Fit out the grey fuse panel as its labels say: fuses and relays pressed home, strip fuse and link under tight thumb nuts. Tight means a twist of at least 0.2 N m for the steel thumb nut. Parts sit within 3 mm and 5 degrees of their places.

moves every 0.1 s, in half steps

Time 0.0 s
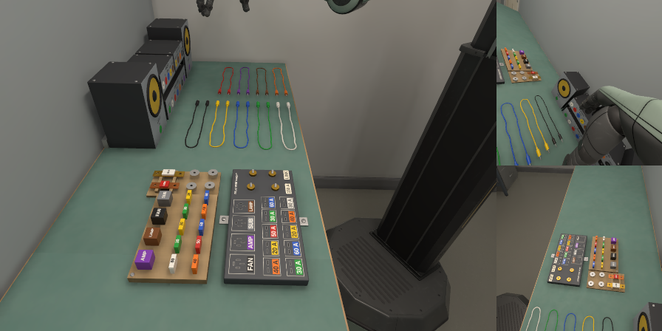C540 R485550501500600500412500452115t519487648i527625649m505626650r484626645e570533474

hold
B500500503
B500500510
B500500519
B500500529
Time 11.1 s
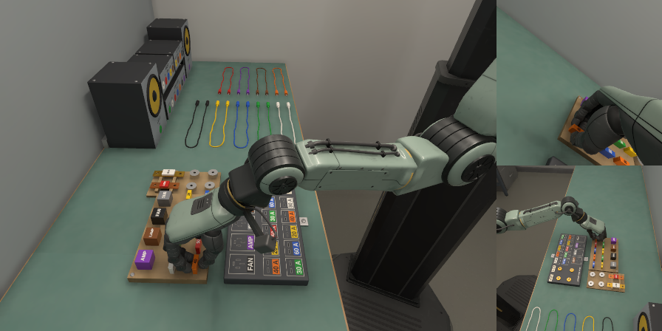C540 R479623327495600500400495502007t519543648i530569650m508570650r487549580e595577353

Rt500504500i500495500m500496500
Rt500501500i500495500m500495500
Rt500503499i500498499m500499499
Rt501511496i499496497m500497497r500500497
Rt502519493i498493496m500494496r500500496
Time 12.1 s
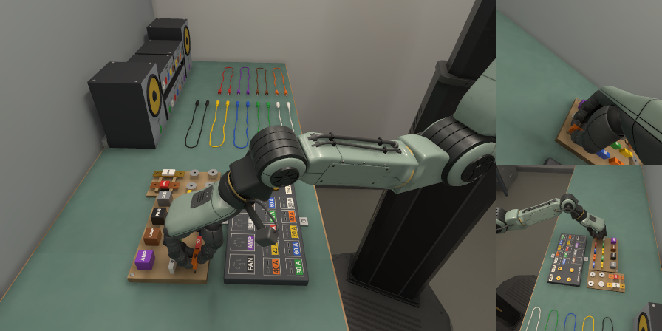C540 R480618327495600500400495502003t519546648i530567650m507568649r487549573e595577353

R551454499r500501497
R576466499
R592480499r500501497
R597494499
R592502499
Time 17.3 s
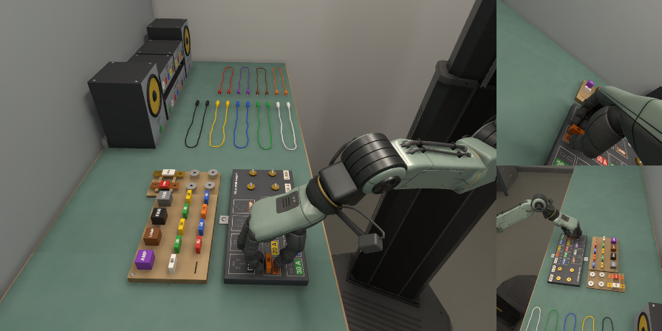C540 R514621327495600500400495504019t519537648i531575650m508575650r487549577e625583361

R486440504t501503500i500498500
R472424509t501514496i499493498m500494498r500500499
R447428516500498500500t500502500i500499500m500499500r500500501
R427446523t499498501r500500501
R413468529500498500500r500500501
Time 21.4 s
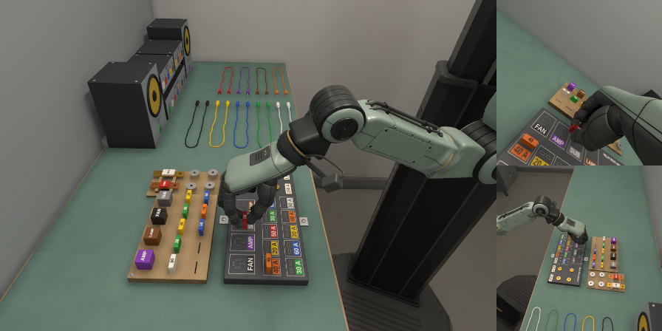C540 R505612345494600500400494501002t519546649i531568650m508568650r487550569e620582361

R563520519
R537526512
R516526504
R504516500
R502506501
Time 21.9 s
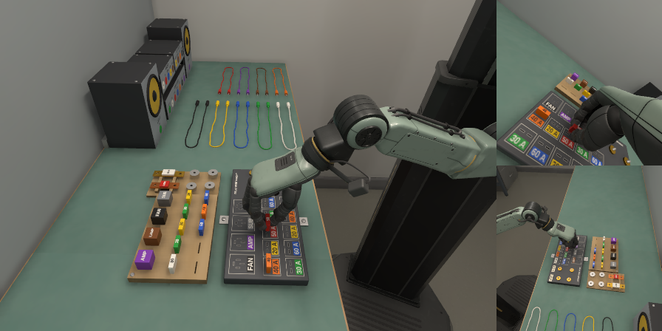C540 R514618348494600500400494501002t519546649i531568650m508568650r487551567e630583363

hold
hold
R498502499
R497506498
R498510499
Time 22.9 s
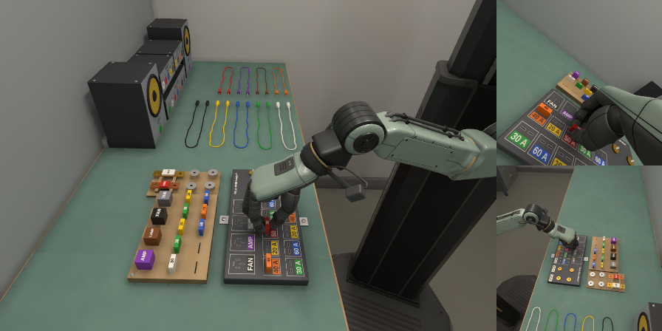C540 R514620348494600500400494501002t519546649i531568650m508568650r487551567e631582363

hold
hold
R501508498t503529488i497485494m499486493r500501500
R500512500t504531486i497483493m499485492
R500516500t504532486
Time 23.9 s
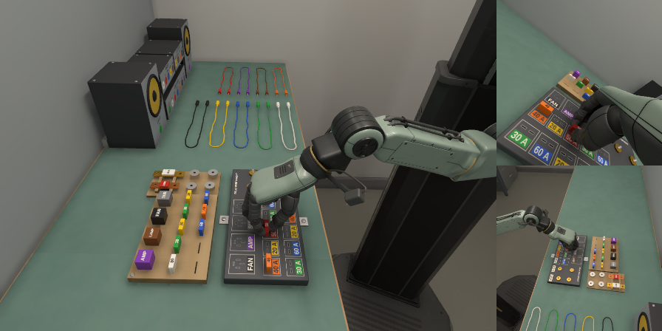C540 R514622348493600500400493502001t519547649i532567650m509567649r487552567e631582363

hold
hold
R501514498
R501502498t503525490i497488496m499488495
R501500498501500498500t501509497i499496498m500496498
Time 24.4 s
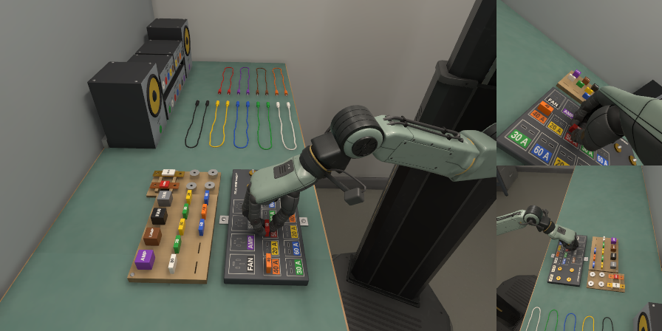C540 R514622348494600500400494502002t519546649i532567650m509568650r487552567e631583363

R501500498t500499500i500501500m500500499
Rm500501500
hold
Rt500499500i500501500m500501500
Rt500498499i500503499m500502499
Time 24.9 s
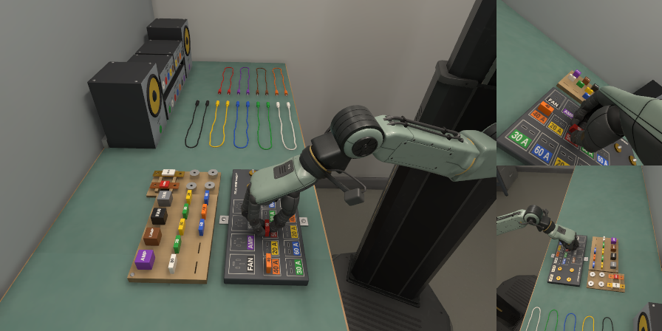C540 R514622347495600500400495502007t519544649i532570650m509570650r487552567e631583363

Rt500493499i500507499m499507499r500499503
Rt500493500i499506500m499506500r500499506
Ri499503501m500503501r500499506
R499498502r500499507
R499484502m500499500r500499506
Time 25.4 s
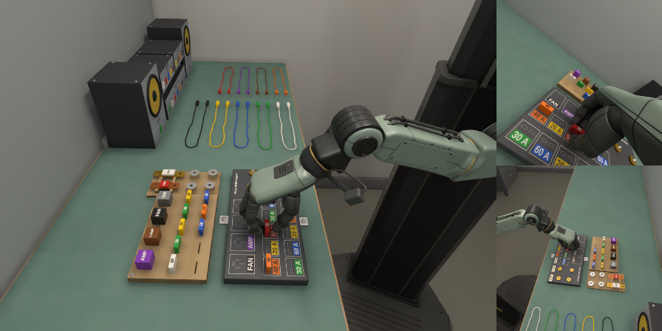C540 R514622348495600500400495502019t519537649i531575650m509575650r487550576e631582363

R497464501t500502500i500498500m500498500r500498505
R487442499t501505499i499497499m499498499
R472428500t502514497i499493498m499494498r500500499
R446432502t500502500i500498500m500499500r500500501
R423450502t501508498i500496499m500496499r500500498
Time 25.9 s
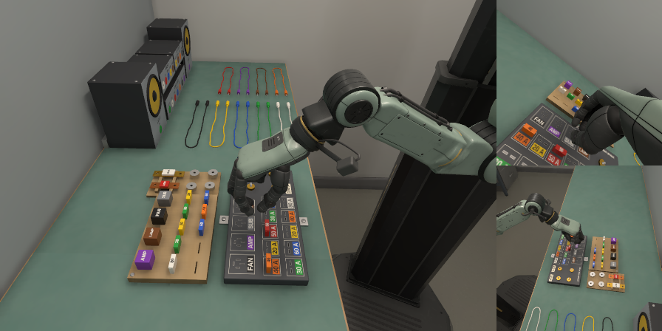C540 R506606348494600500400494502007t520545647i530570649m508571649r487549579e621582362

R409472502t499493502i500503501m500502501r500500501
R407494503m500502501r500500501
R413518504
R423536502
R446550502
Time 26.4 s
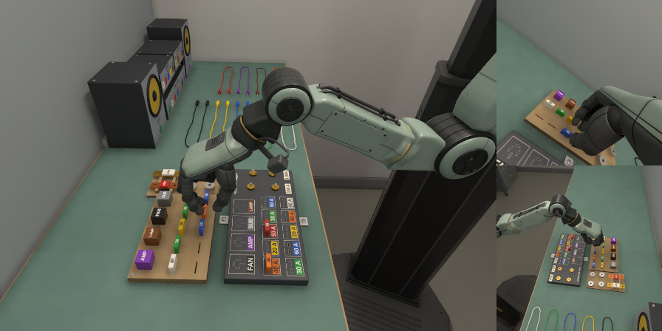C540 R482609348496600500400496502014t519539649i530573650m508573650r487549580e598578360

R469554503
R486546501
R498532499
R503518499
hold
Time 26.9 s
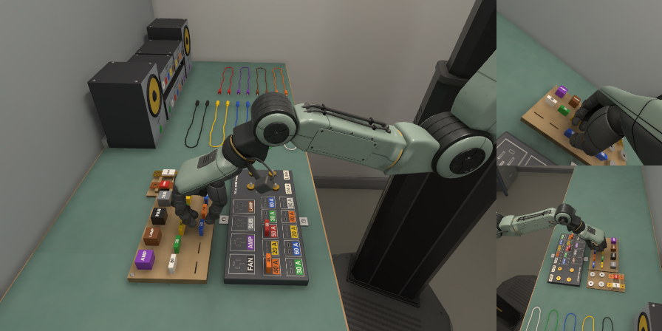C540 R479618349495600500400495502015t519539649i530573650m508573650r487549580e597578360

R502502501
hold
R500502500
R500512500
R500522500
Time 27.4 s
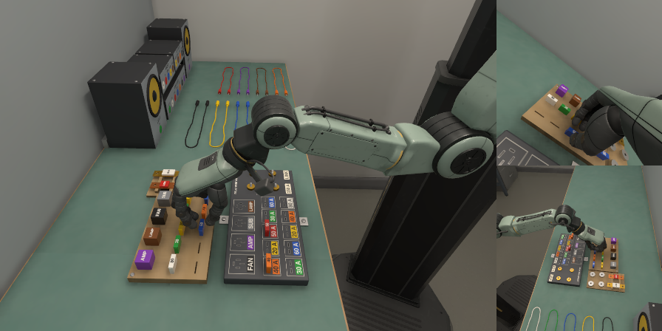C540 R479620349495600500400495502015t519539649i530573650m508573650r487549580e597578360

R502526501
R500522500
R500514500
hold
hold
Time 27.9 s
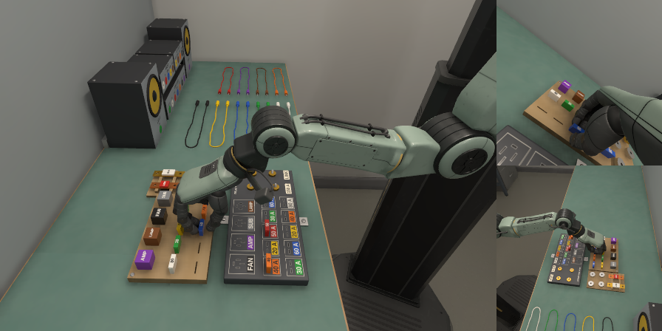C540 R480624349495600500400495502015t519539649i530573650m508573650r487549580e598578360

Rt500503500i500498500m500498500
Rt500507500i500495500m500495500
Rm500495500
Rt500506500i500495500m500495500
Rt500502499i500499499m500499499
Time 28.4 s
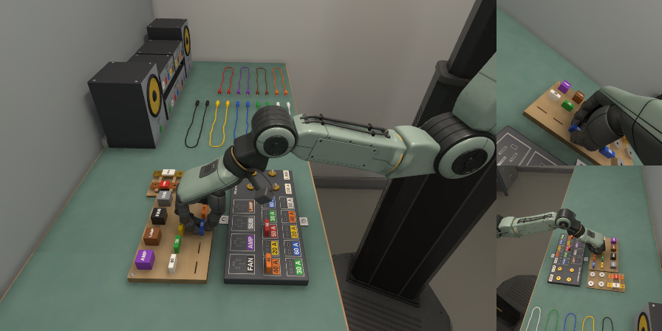C540 R479623349495600500400495502005t519544650i531568651m508569651r487549580e598578360

Rt501509497i500496498m500496498r500500499
Rt502516494i499493497m500493496r500500496
Rt502521492i498490497m499491496
R501496498r500500496
R500480500t502519493m499491496r500500497
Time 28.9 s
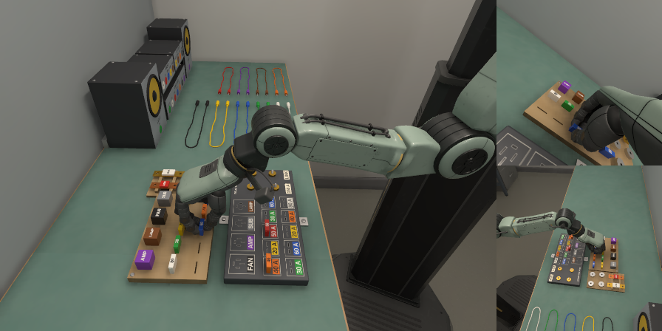C540 R480623349495600500400495502003t519547648i530568650m508568650r487549575e598578360

R505464503i498490496r500500497
R528454516r500500497
R554454530r500501497
R577466543
R591480551r500501497
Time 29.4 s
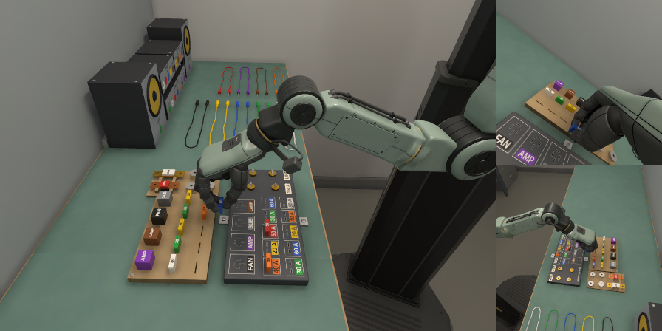C540 R492612356494600500400494502002t519546648i530568650m508568650r487550571e606580362

R594494553
R591504551
R578514544r500501498
R564522536
R540528523
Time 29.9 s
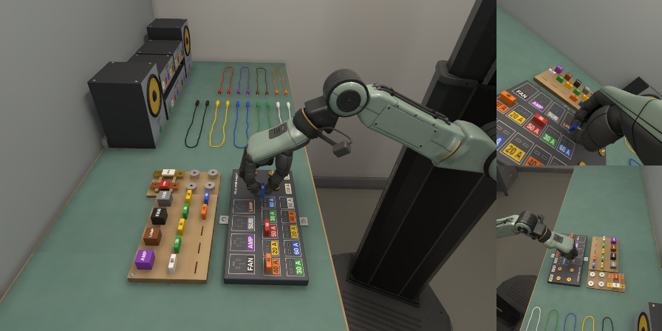C540 R513615368494600500400494502002t519546648i530568650m508568650r487551567e628583362

R519528511
R505518503
hold
hold
hold
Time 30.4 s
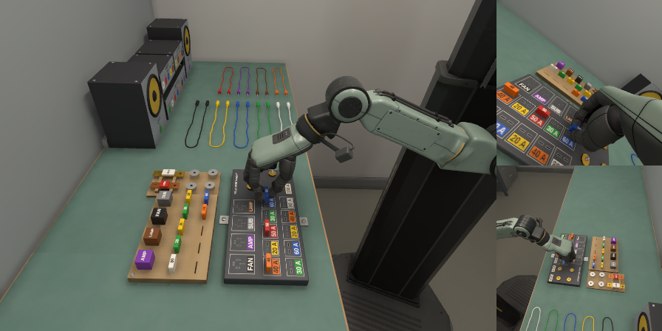C540 R515618369495600500400495502002t519546648i530568650m508568650r487551567e631583362

R499504502
R499506502500502500500
R500508500
R500510500
R500512500
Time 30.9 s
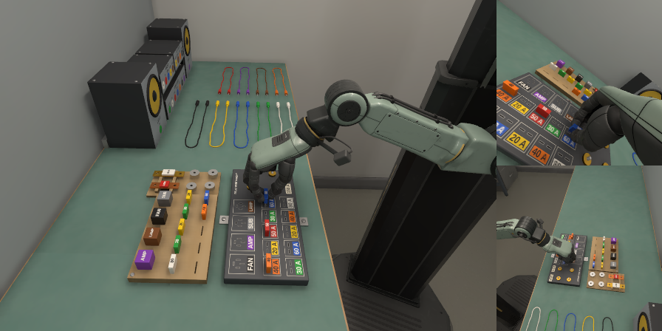C540 R514620369494600500400495503002t519546648i530568650m508568650r487551567e631582362

R500510500
hold
hold
R500512500t503522491i498489496m499489495r500501500
R500516500t504529487i498485494m499486493
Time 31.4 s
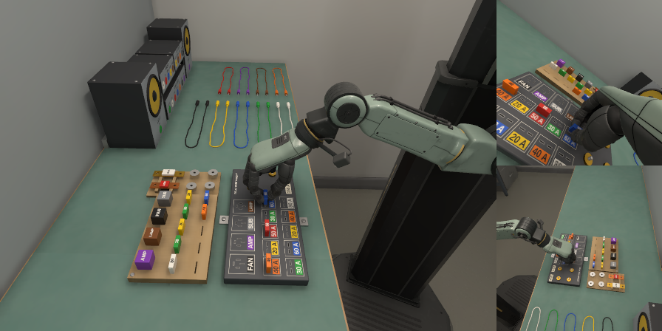C540 R514621369494600500400494503002t519547648i530568650m508568650r487551567e631582362

R501518498t504530487m499485493
R503520499i497485494
R502522501m499485493
R500526500
R501530498t504530486m499486493
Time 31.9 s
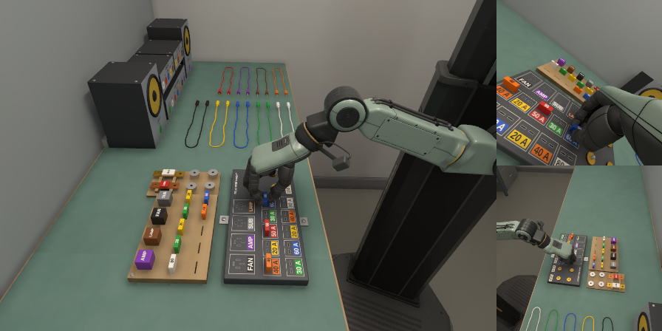C540 R514622369494600500400494503002t519547648i530567650m507568649r487552567e631582362

R500526500
R500528500
hold
hold
R500514500
R500502500t503523491i498489496m500489495
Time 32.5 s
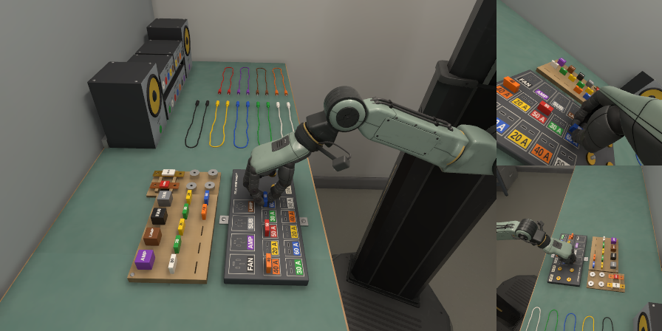C540 R514622369494600500400494502002t519547648i530567650m507568649r487552567e631583362

R500500500t501508498i500496499m500496499
R502500501t500499500i500501500m499500500
Rm500501500
Rt500500499
Rt500500499i500501499m500501499
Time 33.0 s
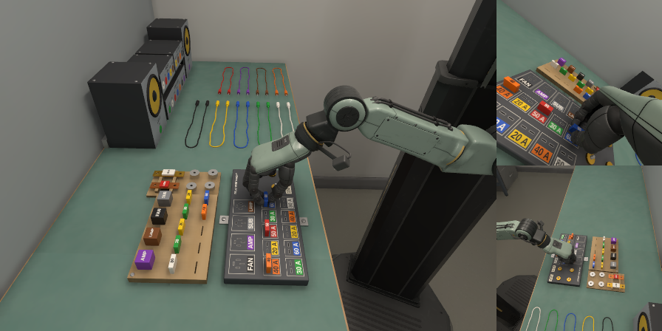C540 R514622369495600500400495503006t519544648i530569650m507570650r487552567e631583362

R500500500t500498500i500503500m500503500
Rt500494500i500506500m500506500r500499503
Rt500492500r500498506
Rt501495500m501502500r500499506
R500498500t501498501i501501500r500499507
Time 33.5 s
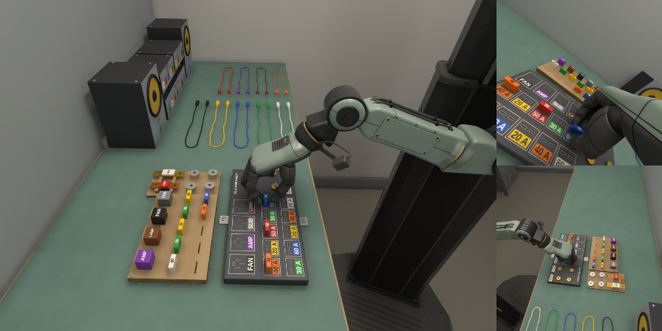C540 R514622369495600500400495503019t519537648i530575650m507575650r487550573e632582362

R500482500m501500500r500499506
R496464500m500499500r500498506
R486442497t500503500m500499500r500499503
R470428492t501513497i499495499m500494498r500500499
R446432486t500501500i500498500m500499500r499500500
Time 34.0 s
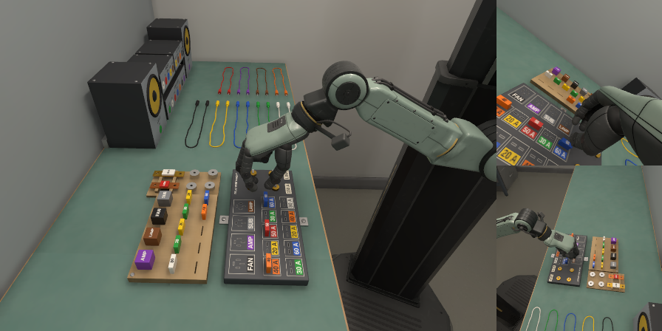C540 R510608368494600500400494503009t520544648i530573649m508571649r487549579e625583363

R426450481t501508498i499497499m500496499r500500499
R412474478501498498500t499494501i500501501m500502501r500500501
R406494475
R413516476r500500501
R422536479499498502500t500498501
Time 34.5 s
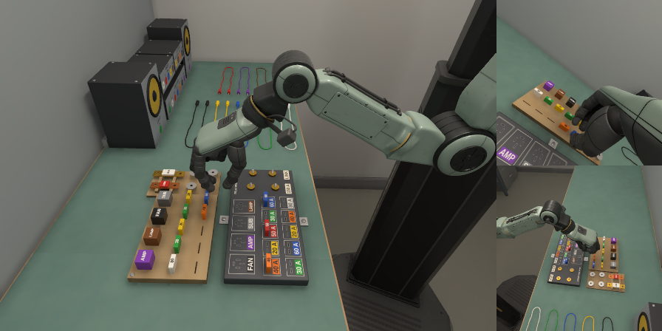C540 R486606361496600500400496501015t519539648i530573650m508573649r487548579e601579363

R446550486
R468554491
R486546497
R498534499
R502520501
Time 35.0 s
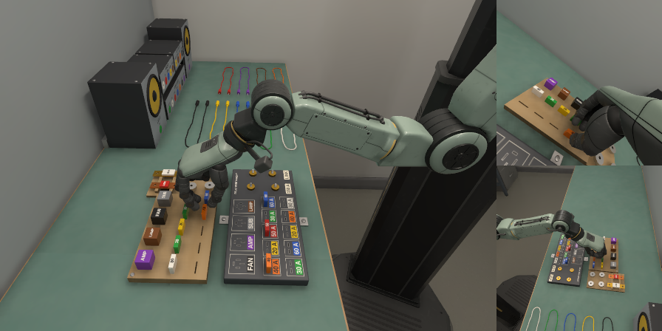C540 R480618360495600500400495501015t519539649i530573650m508573649r487548580e597578363

hold
hold
hold
R502512501
R503522499
R501526498
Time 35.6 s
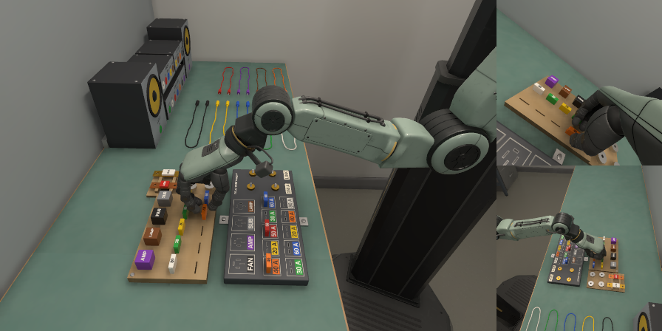C540 R480620360495600500400495501015t519539649i530573650m508573649r487548580e598578363

R500522500
R500514500
hold
hold
Rt500503500i500498500m500499500
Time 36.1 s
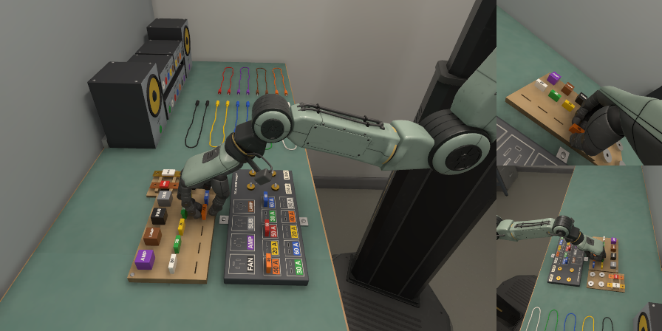C540 R480623360495600500400495501015t519539649i530573650m508573649r487548580e598578363

Rt500506500i500495500m500496500
Rt500506500i500495500
Rt500506500i500494500m500496500
Rt500501500i500494500m500495501
Rt500505498i500497499m500499499
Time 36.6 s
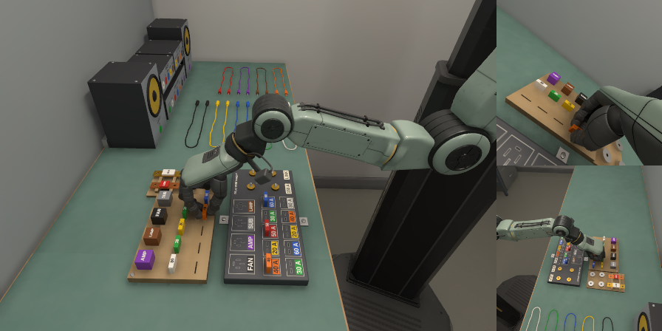C540 R480623360495600500400495501005t519544650i531568651m508569650r487548580e598578363

Rt501513495i499495497m500496497r500500497
Rt502521492i498492496m499494496r500500496
R500496500t502520492i498490496m499491496
R500482500t502519493r500500497
R504466500r500500497
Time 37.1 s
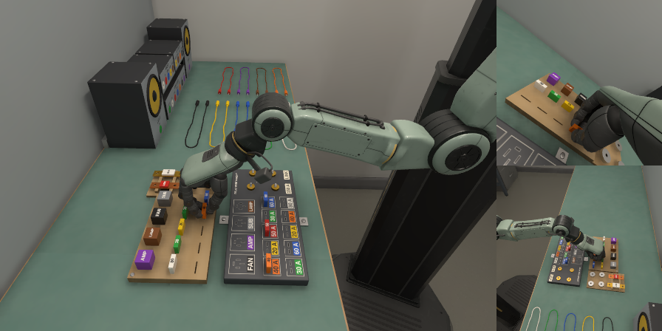C540 R480622360495600500400495501002t519547648i531568650m508569649r487548575e598578363

R525456500r500500497
R551454499r500501497
R575466497r500501497
R592478497
R599488496r500501497
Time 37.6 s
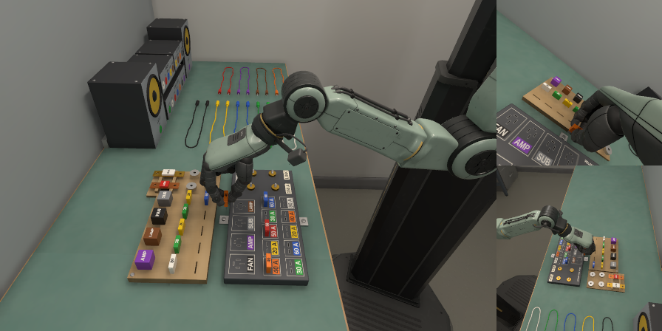C540 R495612359494600500400494501002t519547648i531568650m508569649r487549571e611581363

R600496494
R599504496
R594510496i498489496r500502498
R580516497
R564522497
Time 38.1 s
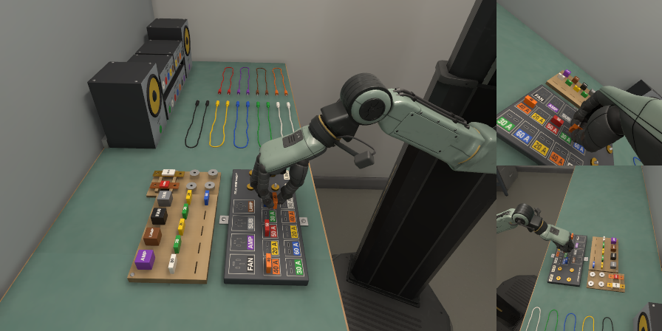C540 R520613358494600500400494501002t519547648i531568650m508569649r486552567e636582362

R538526498
R514526499500502500500
R504516500
hold
R500500500
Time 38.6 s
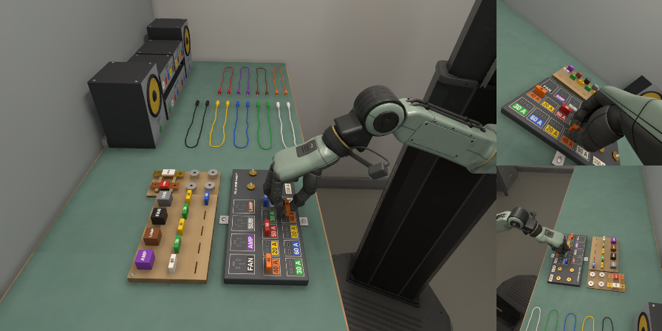C540 R525618358494600500400494502002t519547648i531568650m508569649r487552567e643581362

hold
R500502500
R500506500499502497500
R498508499498506499500
R498508499t503518494
